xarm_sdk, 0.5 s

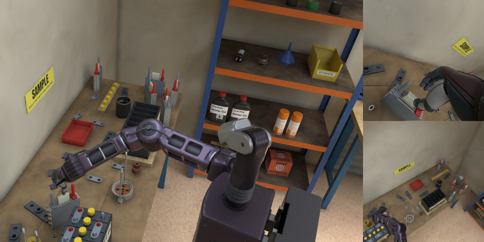R 652 -73 963, 0 0 -100, 91 -42 0, 28, tips 12 19 105, 18 60 105, 3 59 105, -10 60 102, -23 62 92. Base. Camera 7 662 2011, 25 -76 -59, -91 -40 13
arm.set_servo_cartesian([652.2, -73.2, 963.4, -180.0, 0.3, 65.0])
arm.set_gripper_position(290)
arm.move_thumb(12.5, 19.5, 104.8)
arm.move_index(17.6, 59.9, 105.1)
arm.move_middle(3.4, 59.3, 105.5)
arm.move_ring(-10.4, 60.5, 102.3)
arm.move_little(-22.9, 62.0, 91.7)
base.move(0.0, 0.0, 0.0)

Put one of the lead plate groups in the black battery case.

arm.set_servo_cartesian([651.2, -73.1, 915.7, -180.0, 0.3, 65.0])
arm.move_thumb(12.5, 19.2, 104.9)
arm.move_index(17.6, 60.1, 105.1)
arm.move_ring(-10.5, 60.6, 102.3)
arm.move_little(-22.8, 61.8, 91.7)
base.move(0.0, -0.2, 0.0)
